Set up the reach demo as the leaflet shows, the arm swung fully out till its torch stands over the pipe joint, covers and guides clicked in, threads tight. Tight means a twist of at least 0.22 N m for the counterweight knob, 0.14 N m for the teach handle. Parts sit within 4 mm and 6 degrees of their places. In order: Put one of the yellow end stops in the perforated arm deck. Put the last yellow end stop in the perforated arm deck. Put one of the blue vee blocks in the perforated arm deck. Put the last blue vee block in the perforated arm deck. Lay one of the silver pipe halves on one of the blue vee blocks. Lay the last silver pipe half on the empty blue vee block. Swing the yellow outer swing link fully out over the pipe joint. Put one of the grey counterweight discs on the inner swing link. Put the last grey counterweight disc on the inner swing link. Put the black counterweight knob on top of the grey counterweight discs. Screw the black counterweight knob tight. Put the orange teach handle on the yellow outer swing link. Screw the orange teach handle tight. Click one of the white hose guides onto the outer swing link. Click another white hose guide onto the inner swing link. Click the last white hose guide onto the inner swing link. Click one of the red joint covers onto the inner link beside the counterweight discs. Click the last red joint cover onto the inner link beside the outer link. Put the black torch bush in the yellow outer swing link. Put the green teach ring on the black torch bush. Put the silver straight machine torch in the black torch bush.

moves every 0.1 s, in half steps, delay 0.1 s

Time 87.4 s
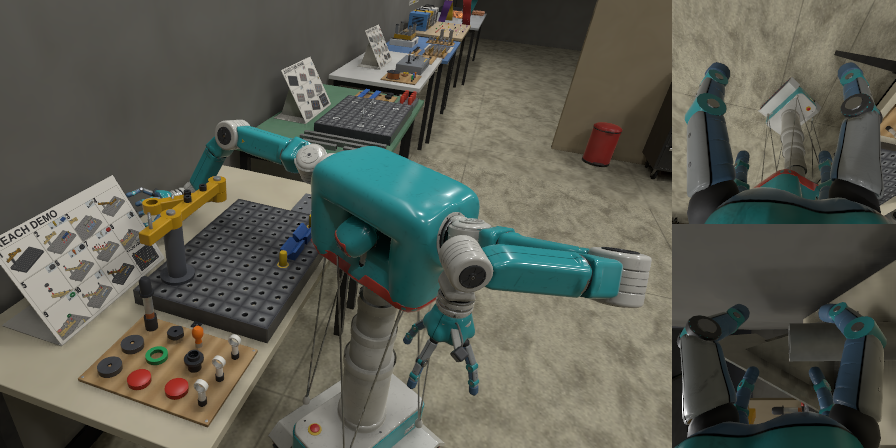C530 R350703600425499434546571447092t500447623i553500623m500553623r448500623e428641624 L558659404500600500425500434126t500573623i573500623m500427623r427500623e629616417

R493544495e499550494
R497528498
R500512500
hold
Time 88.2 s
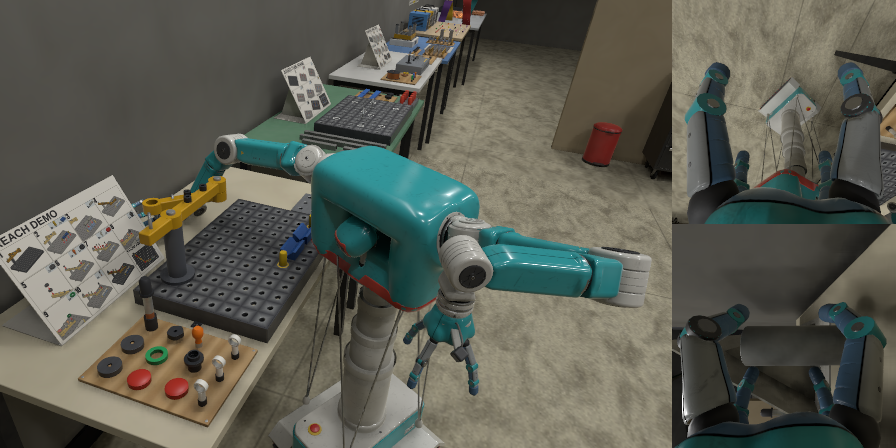C530 R349712598425500434546571447092t500447623i553500623m500553623r448500623e427653622 L558659404500600500425500434126t500573623i573500623m500427623r427500623e629616417

Ri494500500m500494500r505500500
R500494500i495500500m500495500r505500500
Ri495500500m500495500r505500500
Rt500502500i495500500m500495500r505500500
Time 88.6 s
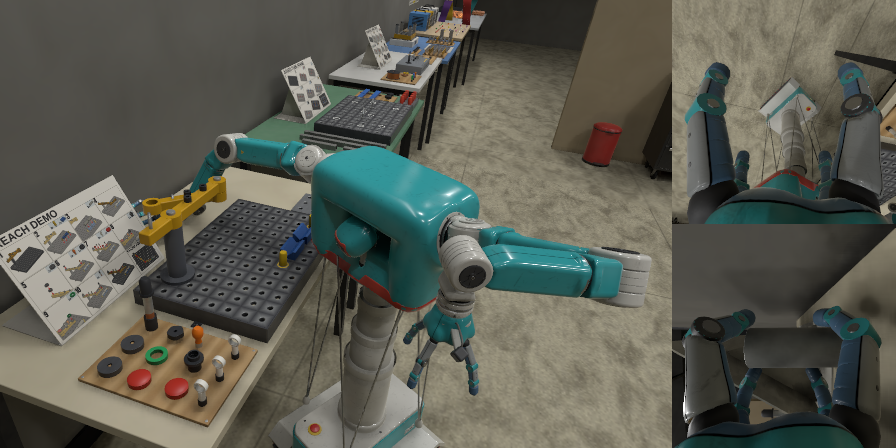C530 R348711598425500434546571447078t500454623i546500623m500546623r454500623e427652622 L558659404500600500425500434126t500573623i573500623m500427623r427500623e629616417

Rt500505500i495500500m500495500r505500500
Ri495500500m500495500r505500500
Rt500505500i495500500m500495500r505500500
Rt500505500i495500500m500495500r505500500
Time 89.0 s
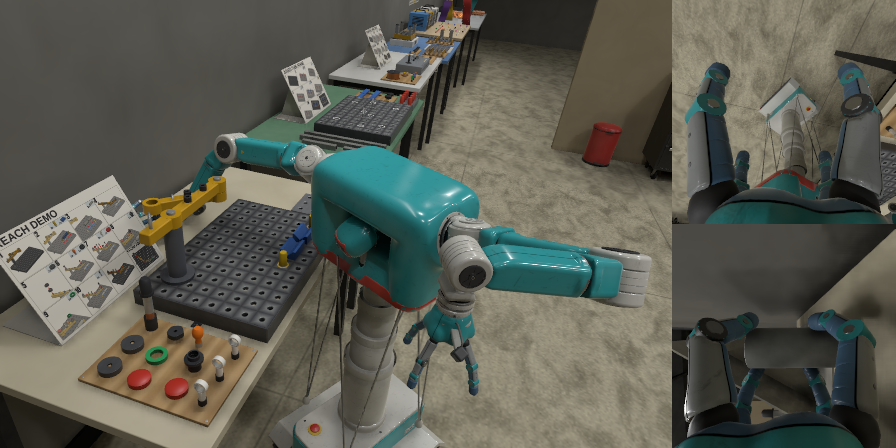C530 R348711598425500434546571447068t500458623i540500623m500540623r459500623e427652622 L558659404500600500425500434126t500573623i573500623m500427623r427500623e629616417

Ri495500500m500495500r505500500
Rt500504500i495500500m500495500r500500501
Rt500504500i501500500m500501500r499500500
Rt500504500i501500500
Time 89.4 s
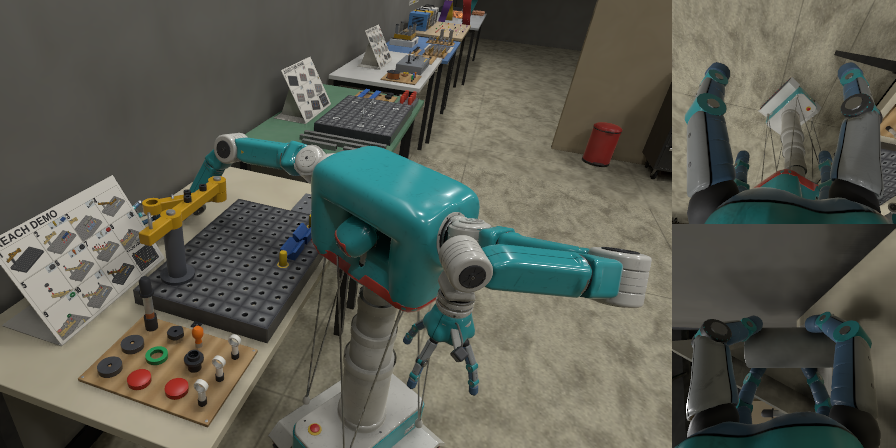C530 R348711598425500434546571447061t500463623i537500623m500537623r461500624e427652622 L558659404500600500425500434126t500573623i573500623m500427623r427500623e629616417

Rt500504499i491500498m500491498r510500498
Rt500513496i477500493m500475493r524500493
Rt500522492i466500486m500464485r536500486
Rt500524490i465500484m500464483r536500484
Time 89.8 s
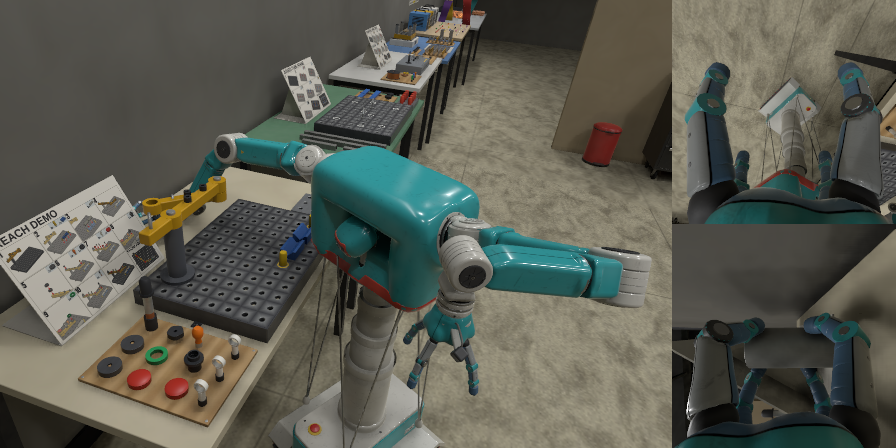C530 R348711598425500434546571447056t500465622i535500622m500535623r464500623e427652622 L558659404500600500425500434126t500573623i573500623m500427623r427500623e629616417

R502494501t500523491m500465484
R502482501i466500485r534500485
R500468500
R498454499
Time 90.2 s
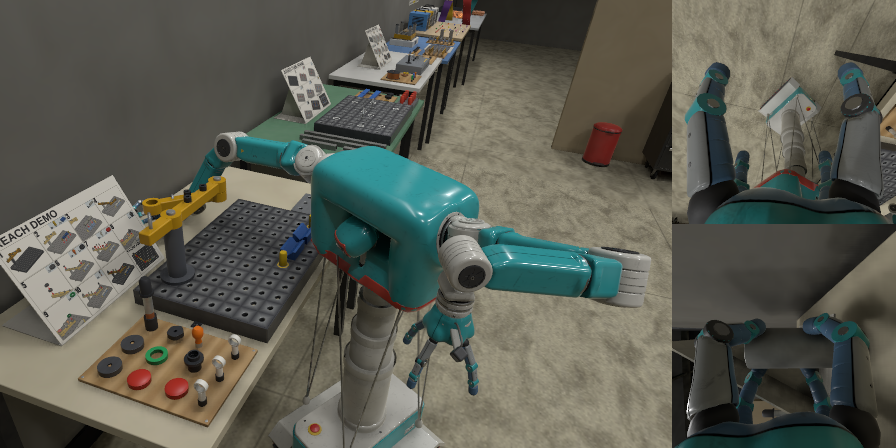C530 R348709598425500434546571447054t500466622i534500622m500534623r465500623e427651622 L558659404500600500425500434126t500573623i573500623m500427623r427500623e629616417

R500450500
R502464501
hold
hold
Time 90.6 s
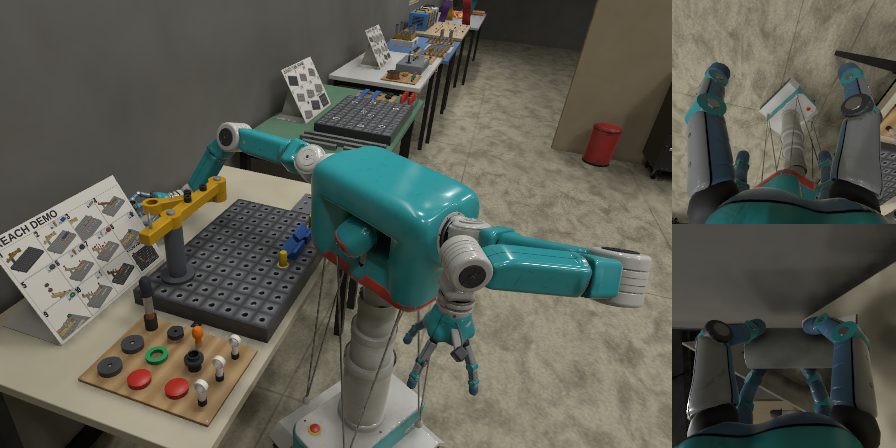C530 R349702598425500434546571447054t500466622i534500622m500534623r465500623e429644625 L558659404500600500425500434126t500573623i573500623m500427623r427500623e629616417

hold
R500480500499502494500
R501464498501504488500
R501448498502508480500
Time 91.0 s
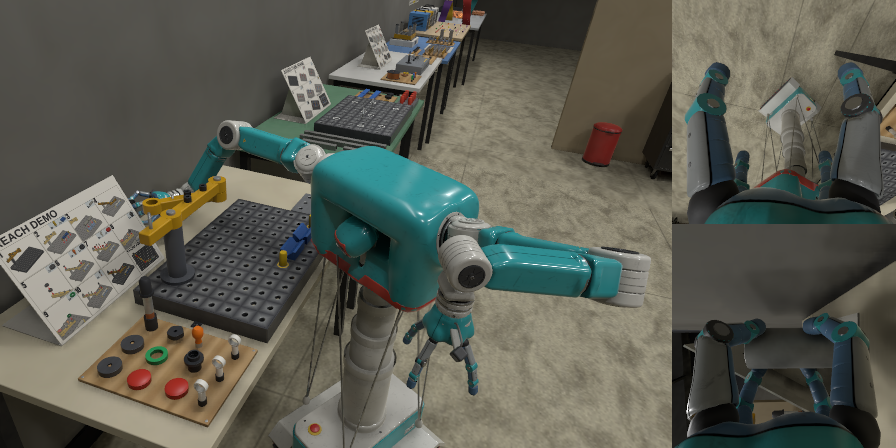C530 R348700598424502435548569446054t500466622i534500622m500534623r465500623e429643626 L558659404500600500425500434126t500573623i573500623m500427623r427500623e629616417

R503440495505512472500
R507426493505514469500
R511418491503514468500
R514412490503516468500
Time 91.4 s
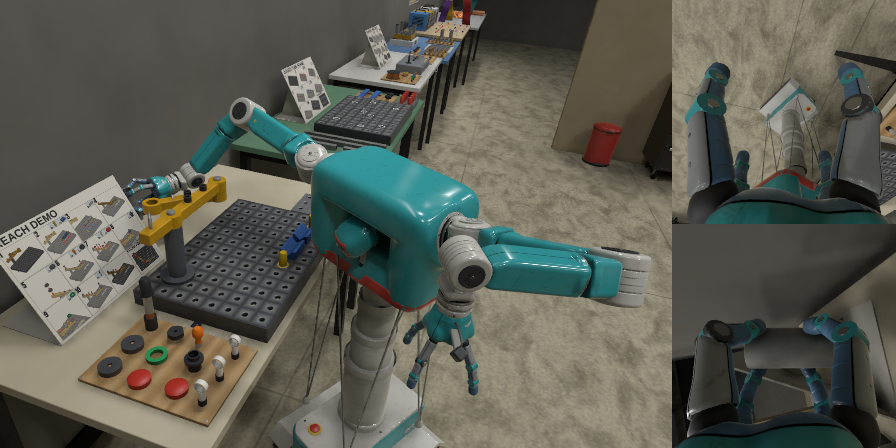C530 R349688597421519442556560443054t500466622i534500622m500534623r465500623e438628634 L558659404500600500425500434126t500573623i573500623m500427623r427500623e629616417

R514410488503518468500
R518410485503518468500
R520414482504518471500e548486526
R523416482504520471500e536488518
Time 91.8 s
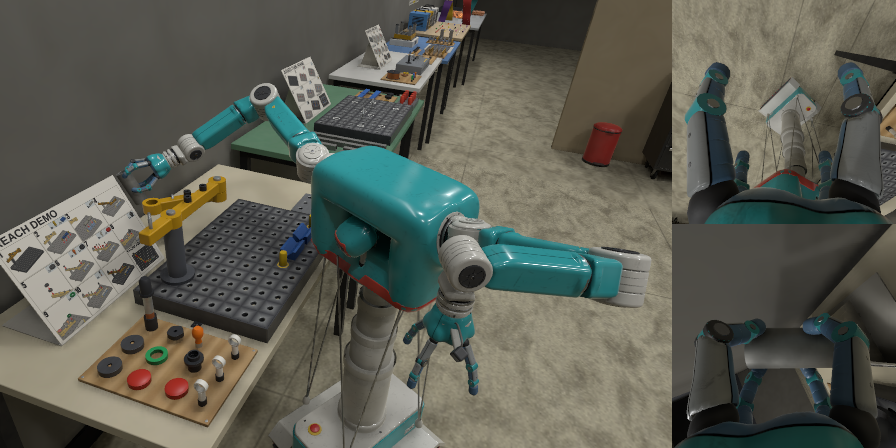C530 R353671594421539453561546436054t500466622i534500622m500534623r465500623e453619643 L558659404500600500425500434126t500573623i573500623m500427623r427500623e629616417

R526418477504522471500
R532424471504524471500
R536426467502524472500
R541434463502524472500
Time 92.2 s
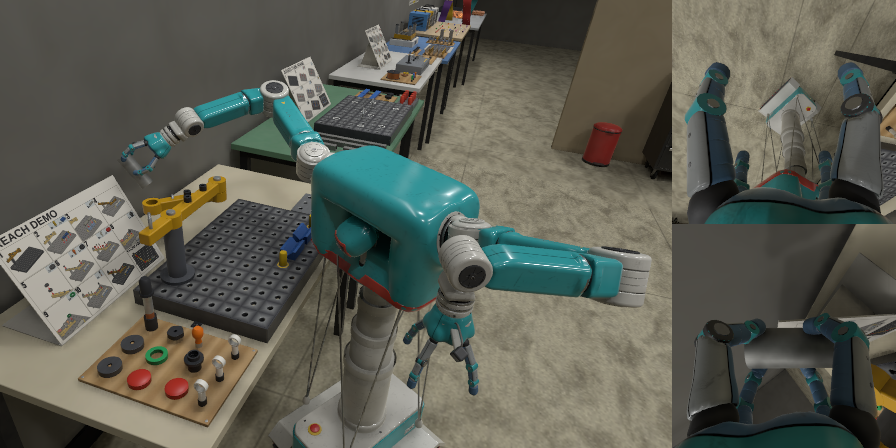C530 R359655589425557467558535427054t500466622i534500622m500534623r465500623e458616645 L558659404500600500425500434126t500573623i573500623m500427623r427500623e629615417

R546444459504524473500
R546458459506526475500i466501485r534501485
R543468460506526475500i466501485r534501485
R535474464505526476500i466501485r534501485
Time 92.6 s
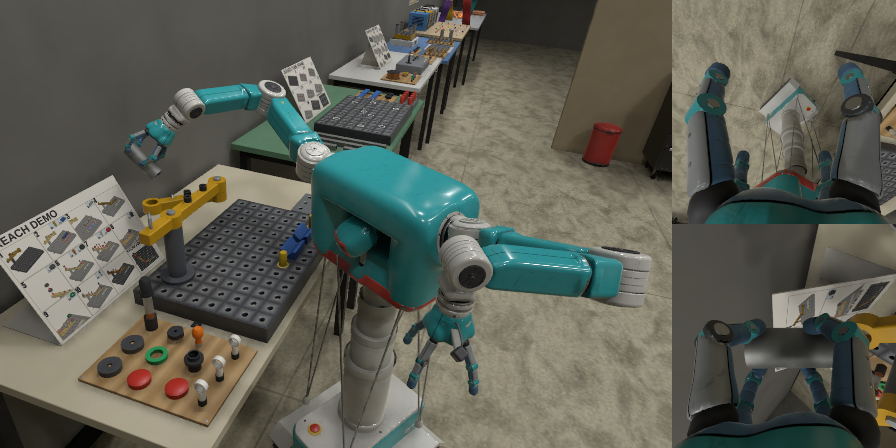C530 R368646581432572483550527417054t500466622i534500622m500534623r465500623e454615642 L558659404500600500425500434126t500573623i573500623m500427623r427500623e629615417

R528476471505526476500i466501485r534501485
R522476479504520483500i466501485r534501485
R516478487502514490500i466501485r534501485
R508484496502506494500i466501485r534502485
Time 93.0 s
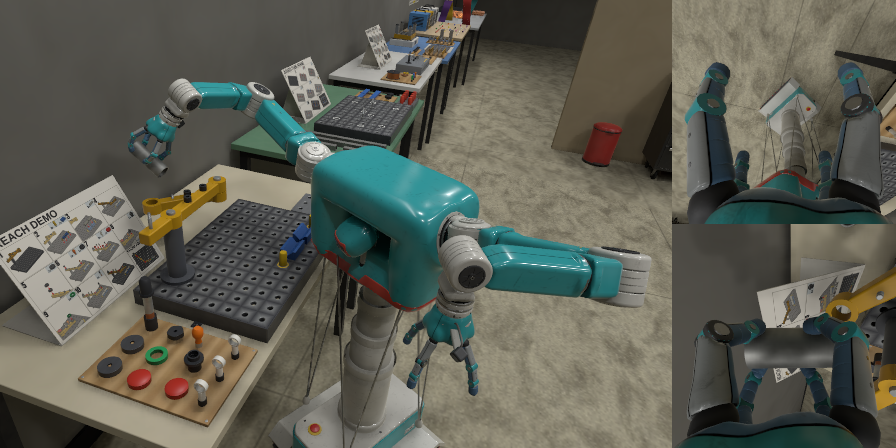C530 R374641575441581496539523411054t500466622i534500622m500534623r465500623e445616635 L558659404500600500425500434126t500573623i573500623m500427623r427500623e629615417

Ri466501485r534502485
Ri466501485r534502485
Ri466501485r534502485
Ri466501485r534502485
